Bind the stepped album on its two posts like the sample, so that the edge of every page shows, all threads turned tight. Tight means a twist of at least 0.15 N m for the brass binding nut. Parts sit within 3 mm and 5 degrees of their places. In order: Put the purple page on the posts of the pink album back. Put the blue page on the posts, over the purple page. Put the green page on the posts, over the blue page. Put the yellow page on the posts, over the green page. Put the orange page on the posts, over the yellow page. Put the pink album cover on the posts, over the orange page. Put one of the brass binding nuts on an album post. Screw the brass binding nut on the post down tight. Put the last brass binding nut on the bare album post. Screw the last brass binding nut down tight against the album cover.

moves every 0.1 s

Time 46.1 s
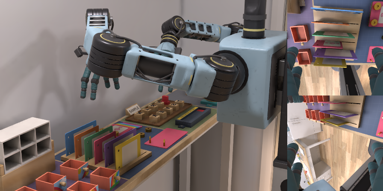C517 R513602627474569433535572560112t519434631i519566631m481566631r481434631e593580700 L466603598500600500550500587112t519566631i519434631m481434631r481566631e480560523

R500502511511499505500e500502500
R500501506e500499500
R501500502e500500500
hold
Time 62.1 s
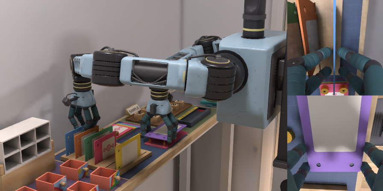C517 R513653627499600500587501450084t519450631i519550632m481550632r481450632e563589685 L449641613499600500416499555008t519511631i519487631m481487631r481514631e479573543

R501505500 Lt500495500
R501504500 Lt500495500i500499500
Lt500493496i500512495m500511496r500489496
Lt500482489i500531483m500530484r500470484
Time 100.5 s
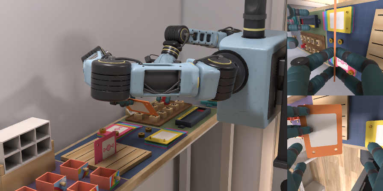C517 R510613623465580451547560564103t519441631i519559631m481559631r481441631e587584698 L486616612537572558461569439000t519505630i519494630m481494631r481505630e482571506

R497500496492480505500 L512504500507486496500
R498500496496489503500 L507502500504492498500
R500500498498495502500
R501500499e501498501
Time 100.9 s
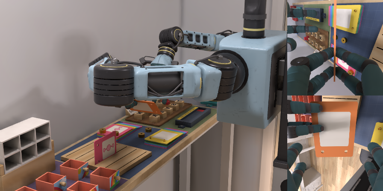C517 R509613621471574439532567567103t519441631i519559631m481559631r481441631e586587698 L489617613531567567472574439000t519505630i519494630m481494631r481505630e484572501

hold
hold
hold
R499508491499501500500
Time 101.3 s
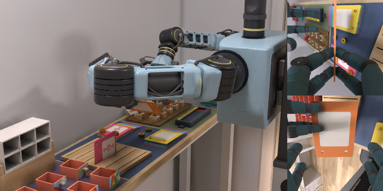C517 R509613621471574439531567567103t519441631i519559631m481559631r481441631e587586698 L489617613532567567472574439000t519505630i519494630m481494631r481505630e484573501

R497516484
R495522479498501500500
R494522480t500501500
R495517484t500505501i500493501m500493501r500506501
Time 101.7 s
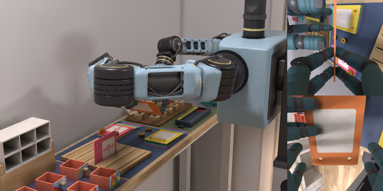C517 R507619616471573438532568565102t519441631i519559631m481559631r481441631e583590696 L489617613532567567471574439000t519505630i519494630m481494631r481505630e484573501

R497511489t500502500i500498500m500498500r500502500
R499506494t500505501i500492502m500492502r500508502
Rt500499500i500501500m500501500r500499500
Ri500502499m500502499r500498499
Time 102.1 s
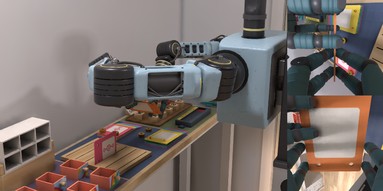C517 R506623613471573438532569565094t519444632i519555632m481555632r481445632e581591695 L489617613532567567471574439000t519505630i519494630m481494631r481505630e484573501

Rt500503499i500498498m500498498r500502498 Lt500472481
R501499500t500506499i500496499m500496499r500504499
Rt500503500i500494501m500494501r500505501
Ri500496500m500496500r500504500
Rt500504501i500494501m500494501r500506501
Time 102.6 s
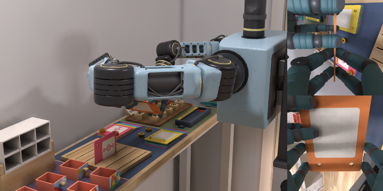C517 R506622613471573438532569565088t519447631i519551631m481551631r481448631e581591695 L489617613532567567471574439000t519505630i519494630m481494631r481505630e484573501

Rt500511501i500485501m500485501r500515501
Rt500517500i500476500m500476500r500524500
Ri500476500m500475500r500525500
Ri500476499
Ri500475499
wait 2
Lt500485492i500525484m500526484r500475484
Lt500501500i500501500m500499500r500499500
Lt500502500i500498500m500498500r500502500
Lt500504500i500496500m500496500r500504500
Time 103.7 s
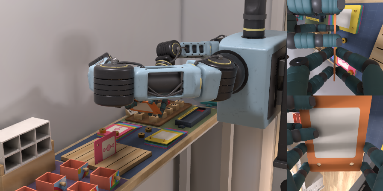C517 R506622613471573438532569565084t519450631i519550631m481550632r481450632e581591695 L489617613532567567472574439000t519508630i519491631m481491631r481508631e484573501

Lt500510500i500491499m500491499r500511499
Lt500511500i500490499m500490499r500512499
Lt500507501i500493500m500493500r500508500
hold
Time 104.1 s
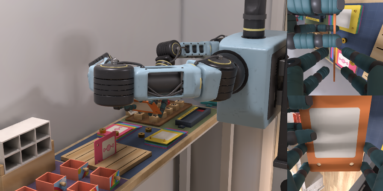C517 R506622613471573438532569565084t519450631i519550631m481550632r481450632e581591695 L489617613532567567472574439020t519518631i519482631m481482631r481518631e484573501

L500497498
L498493494
R503499502501502499500 L496491490499501500500
R505499506503507498500 L494490487498505500500
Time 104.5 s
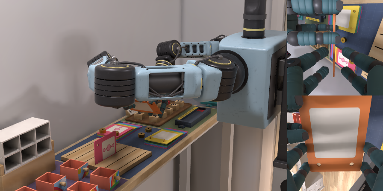C517 R506622613470573439534568565084t519450631i519550631m481550632r481450632e581591695 L487615611532568566471574439020t519518631i519482631m481482631r481518631e485572499

R508500511506514497500 L493491488494512501500
R510501515508521495500 L492494490490521502500
R511502518510526493500 L493497493487527504500
R512503519510528492500 L493499494486531505500
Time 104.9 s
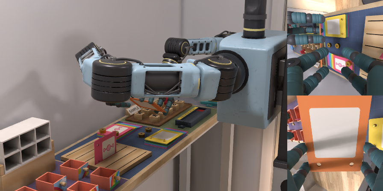C517 R509623619462581455554559560084t519450631i519550631m481550632r481450632e584587697 L485614607544575549454566440020t519518631i519482631m481482631r481518631e483571504

R512504519510529491500 L493501494486532506500
R512506519509529490500 L493503493487532507500
R512508519508530489500 L493504493487532509500
R511509518507530488500 L493506494488532510500
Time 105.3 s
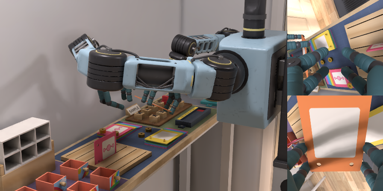C517 R513626626461589477578545542084t519450631i519550631m481550632r481450632e583584697 L482615604550585518429552453020t519518631i519482631m481482631r481518631e479568519

R510511517506529488500 L493508494488532511500e498489541
R509513516505529487500 L494510494489532512500
R508514515504529487500e485495494 L494511494491532513500
R508515513503529487500e485499493 L494511494492532514500
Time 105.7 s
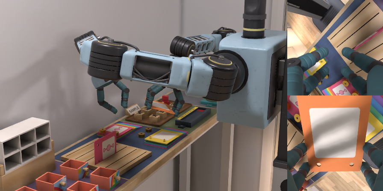C517 R516630632468595493593532518084t519450631i519550631m481550632r481450632e579583696 L479618601542591493411539476020t519518631i519482631m481482631r481518631e479565531

R507517511502529486500e486502494 L495512494493532515500
R506518509500529486500e486507492 L496513495494532515500
R505520508499530486500e487506493 L496515496496532515500
R503521507498529487500e489510493 L497515496497532515500
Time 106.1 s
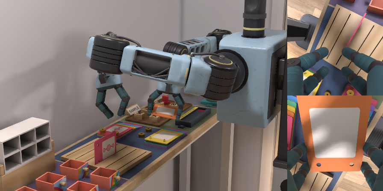C517 R518636636484599502597516484084t519450631i519550631m481550632r481450632e575584694 L477623599519595475403522510020t519518631i519482631m481482631r481518631e479563538

R503523506497528488500e492511494 L498516496498532516500
R502525505497526489500 L499515496500532516500
R502526503497521491500 L500515496501528514500
R501526501 L501514497501520510500
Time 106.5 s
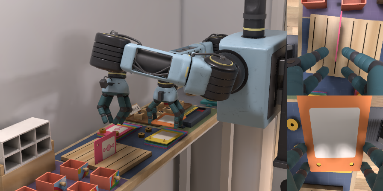C517 R519646638500600501588501452084t519450631i519550631m481550632r481450632e573588692 L475629598488595472412503548020t519518631i519482631m481482631r481518631e480562538

R501521500 L501512498501512505500
R501513500 L501507499
hold
hold
